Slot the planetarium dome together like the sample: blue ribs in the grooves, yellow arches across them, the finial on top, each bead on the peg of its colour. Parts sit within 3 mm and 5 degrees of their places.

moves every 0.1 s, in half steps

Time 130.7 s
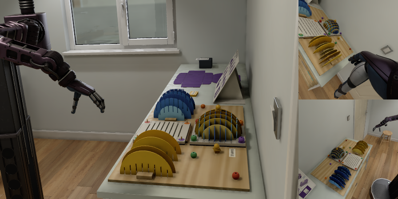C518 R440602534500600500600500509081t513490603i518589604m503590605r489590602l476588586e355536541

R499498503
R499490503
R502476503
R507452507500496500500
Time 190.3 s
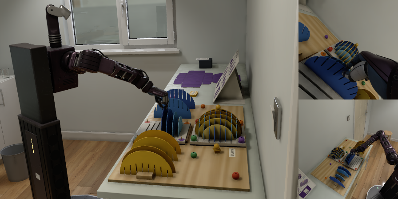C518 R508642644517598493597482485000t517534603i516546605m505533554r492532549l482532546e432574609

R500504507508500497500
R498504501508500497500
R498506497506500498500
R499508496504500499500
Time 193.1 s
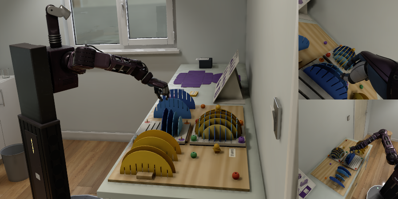C518 R509628646517598498598482489003t518527605i517551605m505533554r492532549l482532546e428570608

R516430580496458505500
R525476596496448505500
R526516602496442505500
R524538603497442507500
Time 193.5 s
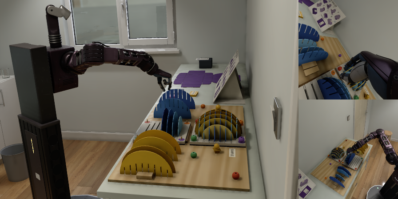C518 R513625666513599501595487528003t518527605i518551605m505533554r492532549l482532546e436568612

R524544606497442507500
R521546606496442505500
R522548607496440505500
R523548605494440506500
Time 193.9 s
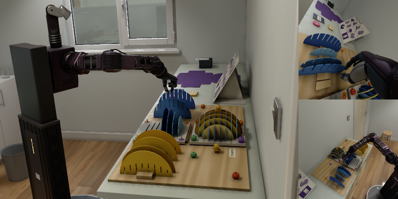C518 R519635688507600503575493566003t518527605i518551605m505533554r492532549l482532546e453578620

R524548603493440504500
R523548605495440503500
R522546603496444505500
R520540592496450505500e552564595
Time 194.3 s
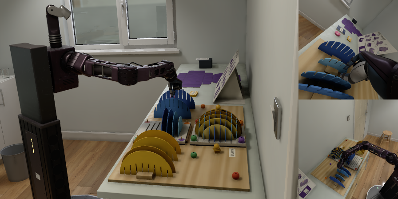C518 R524646710501600501542498591003t518527605i518551605m505533554r492532549l482532546e468597637

R514532577497458502500e540544586
R508520552498470501500
R502512529500482500500
R502504513499492498500
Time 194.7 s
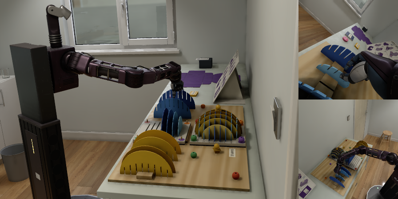C518 R526650720500600500523500597003t518527605i518551605m505533554r492532549l482532546e474604651

R501500504499498498500
hold
R497498499
hold
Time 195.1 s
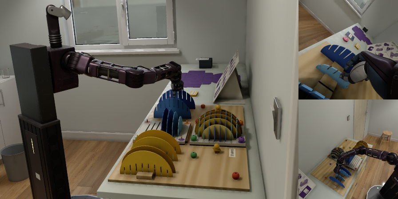C518 R526650720500600500523500597003t518527605i518551605m505533554r492532549l482532546e475605652

hold
hold
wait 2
R494498499
hold
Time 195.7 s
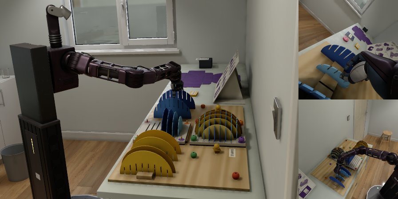C518 R526650719500600500523500597003t518527605i518551605m505533554r492532549l482532546e474604652

hold
hold
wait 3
R498512501500498500500
R498526501
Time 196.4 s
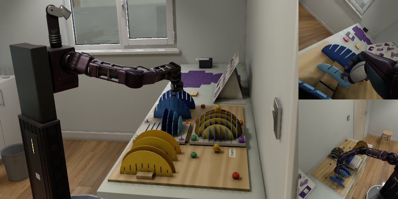C518 R526652720500600500522500598003t518527605i518551605m505533554r492532549l482532546e474605652

R497530499
R497524499
R497514499
hold
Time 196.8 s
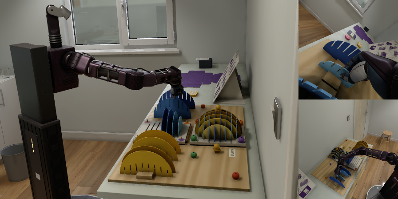C518 R526657719500600500522500598003t518527605i518551605m505533554r492532549l482532546e474607652

hold
hold
Rt500507499i500492499
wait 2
Rt500503500
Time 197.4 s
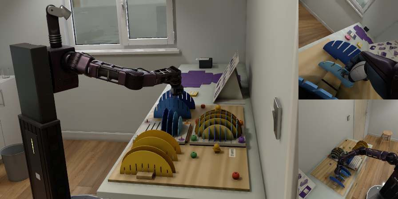C518 R526656719500600500522500598000t518532604i518545604m505533554r492532549l482532546e474607652

Rt500504500i500497500
Rt500506499i500496499
Rt500508499i500494499
Rt500509498i499493497
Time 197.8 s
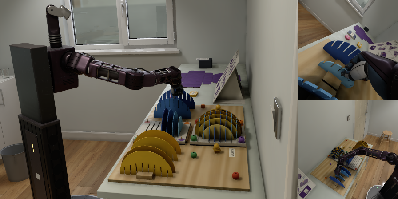C518 R526656719500600500522500598000t518533605i518545606m505533554r492532549l482532546e474607652

Rt500509497i499492496
Rt500509496i499494497
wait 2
R498482501
R498458501
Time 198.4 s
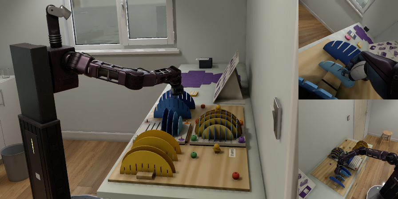C518 R526655719500600500522500598000t518534604i518546605m505533554r492532549l482532546e474606652

R498424501504500499500
R495396496506502498500
R485386481506510498500
R476392463504522499500
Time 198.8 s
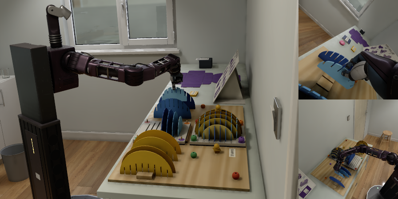C518 R525636718501600503525496597000t518535604i518546605m505533554r492532549l482532546e474600648

R464422437503538498500
R453456416501552497500
R444482410499558498500
R443494413497558499500
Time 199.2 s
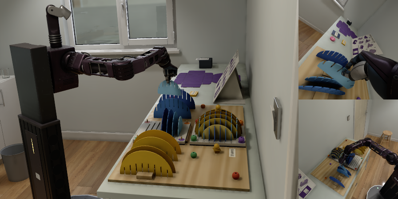C518 R516625702505600503556495582000t518535604i518546605m505533554r492532549l482532546e462587628

R446498413498558501500
R446500413498556501500e421440441
R448500412497558499500e420448450
R447500411497558499500e422456460
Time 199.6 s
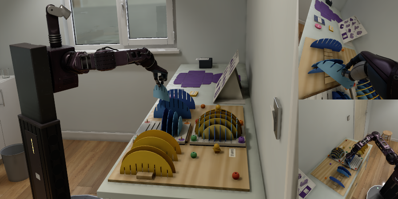C518 R505625682506600499585495552000t518535604i518546605m505533554r492532549l482532546e445574615

R448502412497558499500e423462466
R448502412497558499500e428472473
R449504411497558499500
R452512415497558499500
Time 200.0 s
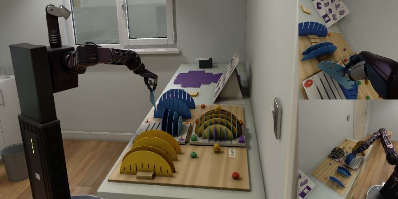C518 R493625663506600495599495512000t518535604i518546605m505533554r492532549l482532546e428567609

R454544422497554499500
R462574434497544499500
R478584459498528501500
R490580485
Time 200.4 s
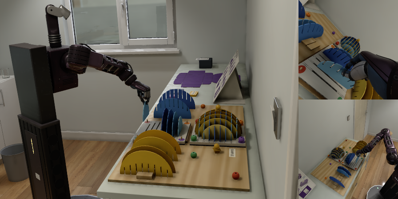C518 R485638649505600493598494480000t518535604i518546605m505533554r492532549l482532546e423568607

R497560499498504501500
R499538503
R499516503
hold
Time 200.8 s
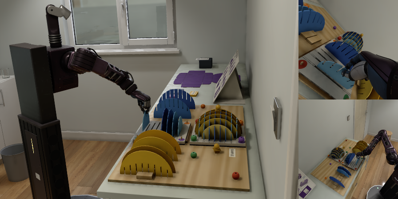C518 R485648648504600492598494479000t518535604i518546605m505533554r492532549l482532546e427572607

hold
hold
R499500503
hold
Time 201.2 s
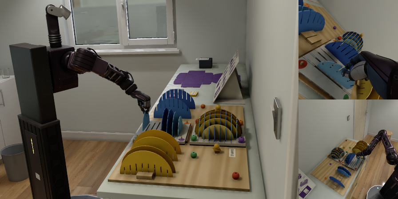C518 R485648648504600492598494479000t518535604i518546605m505533554r492532549l482532546e427572607

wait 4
R502500503
R503500505
hold
hold
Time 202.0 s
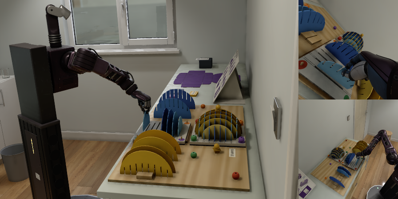C518 R485648649504600492598494479000t518535604i518546605m505533554r492532549l482532546e427572607

hold
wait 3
R497502502
R497506502501500497500
R498510504499500496500
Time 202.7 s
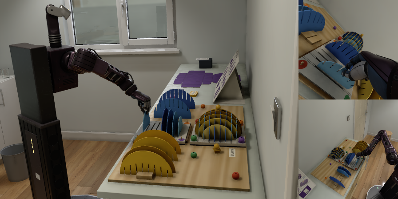C518 R485649648505600492597493479000t518535604i518546605m505533554r492532549l482532546e427573607

R496510505
R498508504
R498506501
R499508503
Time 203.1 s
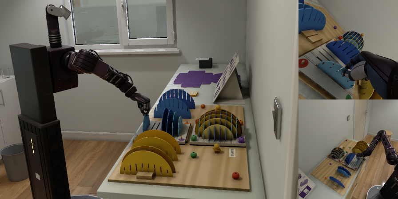C518 R485651649506599492597492479000t518535604i518546605m505533554r492532549l482532546e428574607

R499510503
R501508504503500498500
R500504507508500497500
R501502504511500498500
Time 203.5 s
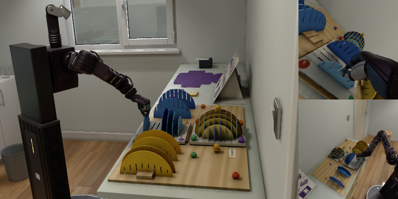C518 R485652649507600496597492478000t518535604i518546605m505533554r492532549l482532546e428575607

R499506498511500498500
R497508495511500498500
R498510497
R500510500499500498500
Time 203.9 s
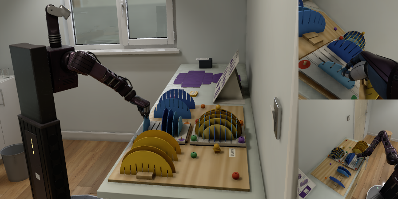C518 R485654648508600501597492478000t518535604i518546605m505533554r492532549l482532546e425575606

R499510503496500501500
R499504503
hold
hold
hold
